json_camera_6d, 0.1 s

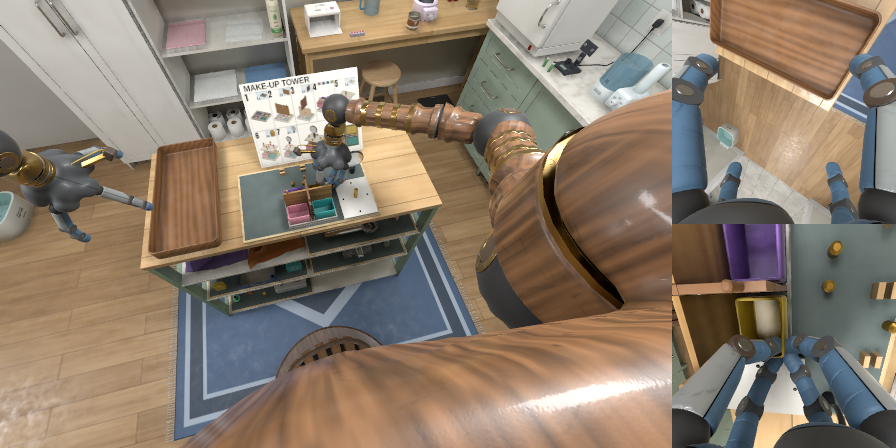R -29 -147 1000, -11 61 79, 55 -62 56, 4, tips 0 -13 179, 14 0 180, 0 11 179, -13 0 180. L -585 -73 693, -19 13 97, 96 25 15, 195, tips 0 110 179, 110 0 179, 0 -110 179, -110 0 179. Camera 1729, -1 -48 -88
{"right": {"position": [-0.029, -0.147, 1.000], "rotation": [-0.829, -0.493, 0.265, 0.549, -0.621, 0.559], "gripper": 0.004, "thumb": [0.000, -0.013, 0.179], "index": [0.014, 0.000, 0.180], "middle": [0.000, 0.011, 0.179], "ring": [-0.013, 0.000, 0.180]}, "left": {"position": [-0.585, -0.073, 0.693], "rotation": [0.223, -0.960, 0.170, 0.957, 0.249, 0.151], "gripper": 0.195, "thumb": [0.000, 0.110, 0.179], "index": [0.110, 0.000, 0.179], "middle": [0.000, -0.110, 0.179], "ring": [-0.110, 0.000, 0.179]}}

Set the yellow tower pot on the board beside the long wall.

{"right": {"position": [-0.030, -0.147, 1.000], "rotation": [-0.828, -0.494, 0.265, 0.549, -0.620, 0.560], "gripper": 0.006, "thumb": [0.000, -0.014, 0.179], "index": [0.014, 0.000, 0.180], "middle": [0.000, 0.012, 0.179], "ring": [-0.014, 0.000, 0.180]}, "left": {"position": [-0.585, -0.073, 0.693], "rotation": [0.224, -0.960, 0.170, 0.957, 0.249, 0.150], "gripper": 0.195, "thumb": [0.000, 0.110, 0.179], "index": [0.110, 0.000, 0.179], "middle": [0.000, -0.110, 0.179], "ring": [-0.110, 0.000, 0.179]}}
